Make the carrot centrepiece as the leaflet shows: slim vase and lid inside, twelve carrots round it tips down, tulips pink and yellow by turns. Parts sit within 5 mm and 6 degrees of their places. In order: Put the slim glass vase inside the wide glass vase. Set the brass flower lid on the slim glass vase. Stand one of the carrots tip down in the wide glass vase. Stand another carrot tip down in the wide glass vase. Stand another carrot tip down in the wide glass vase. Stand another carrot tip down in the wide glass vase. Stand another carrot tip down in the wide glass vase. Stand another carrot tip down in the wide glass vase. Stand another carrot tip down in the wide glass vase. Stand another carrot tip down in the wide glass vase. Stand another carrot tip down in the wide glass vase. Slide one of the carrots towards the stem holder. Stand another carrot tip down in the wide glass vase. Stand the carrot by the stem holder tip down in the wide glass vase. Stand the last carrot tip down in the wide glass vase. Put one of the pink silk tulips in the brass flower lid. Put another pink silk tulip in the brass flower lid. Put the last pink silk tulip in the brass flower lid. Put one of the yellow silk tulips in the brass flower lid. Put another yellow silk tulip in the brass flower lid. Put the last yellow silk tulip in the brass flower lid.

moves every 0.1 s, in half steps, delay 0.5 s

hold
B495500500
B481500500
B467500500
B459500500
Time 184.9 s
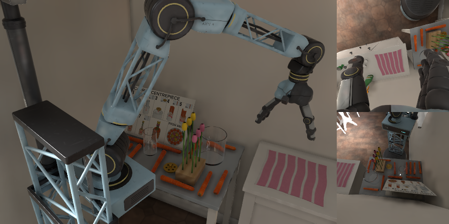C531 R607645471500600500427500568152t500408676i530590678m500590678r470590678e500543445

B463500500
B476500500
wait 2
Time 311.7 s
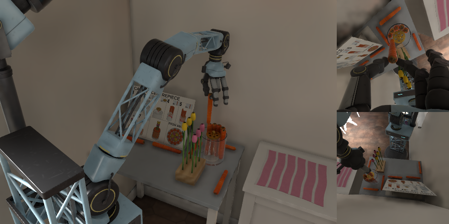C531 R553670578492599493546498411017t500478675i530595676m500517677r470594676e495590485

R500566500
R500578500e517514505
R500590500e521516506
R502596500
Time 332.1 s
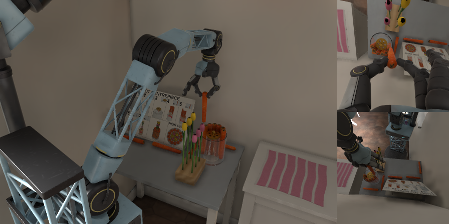C531 R545669577495600496407496536018t500478675i530594676m500519677r470595676e490586482

hold
Rt500507497i500501500m500489496r500501500
Rt500511496i500502499m500482493
Rt500512496i500501500m500481493
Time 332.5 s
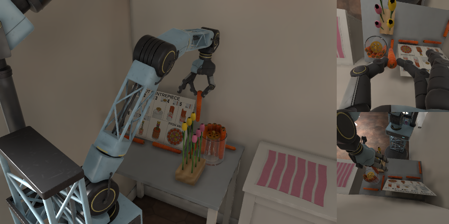C531 R541668578491599493408494539018t500478675i530594676m500519677r470595676e490586483

Rt500512496r500499500
Ri500499500
hold
R504500497
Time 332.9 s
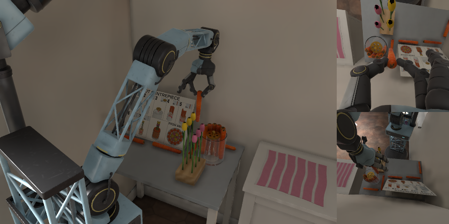C531 R541668578491599493408494539017t500478675i530595676m500519677r470595676e490587483

R515502491
R529502483500500502500
R539504477
R539506477
R524514486
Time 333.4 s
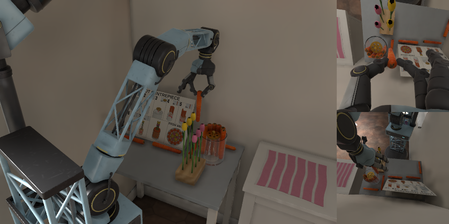C531 R541668578491599493408494539016t500478675i530595676m500518678r470594676e490587483

R513522492
R506528497
R502532500
R500540500
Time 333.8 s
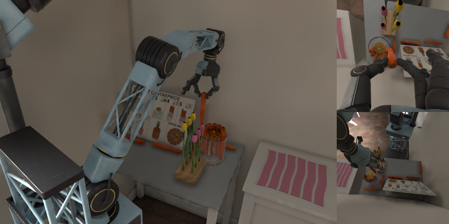C531 R548669574490599493408493539016t500478675i530595676m500518678r470595676e493587482

R498552500
R500562500
R500570500
R500578498
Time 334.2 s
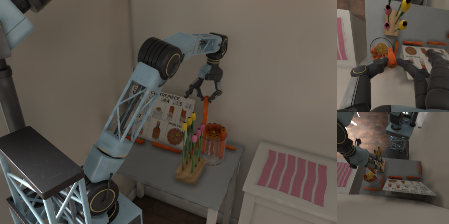C531 R550675573490599493408493539016t500478675i530595676m500518678r470595676e494588482

R500588498
R500592500
R500590500
R498584500
